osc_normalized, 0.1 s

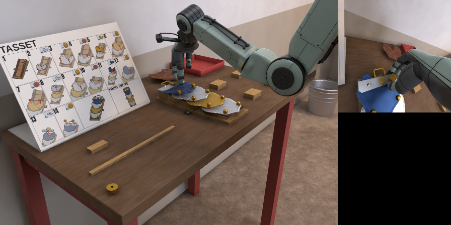R 661 15 867, 0 0 -100, 82 -58 0, 34, tips 19 29 149, 31 82 150, 8 83 150, -13 48 79. Base. Camera -190 783 1277, 69 -58 -43, -65 -76 -1

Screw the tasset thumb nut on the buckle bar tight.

[0.000, 0.000, 0.000, 0.000, 0.000, 0.097, 0.42, 0.000, 0.000, 0.000, 0.000, 0.000, 0.000, 0.000, 0.000, 0.000, 0.000, 0.000, 0.000, 0.000, 0.000, 0.000]
